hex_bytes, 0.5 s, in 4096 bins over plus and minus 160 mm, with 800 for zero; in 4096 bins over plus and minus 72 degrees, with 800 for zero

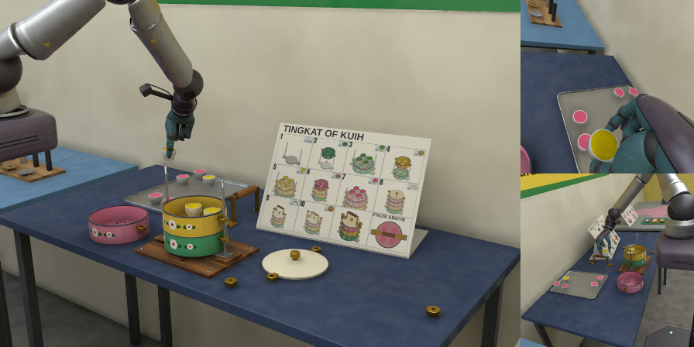R -254 455 1684, -20 98 -2, -14 -1 99, 23, tips 15 20 125, 15 71 126, 6 45 63, -10 43 56, -22 42 51. Base. Camera 659, 0 30 95, 100 1 0

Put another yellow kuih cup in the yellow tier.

82715A56F800800800EB9800800800800800800800800800800800800800800800800800800
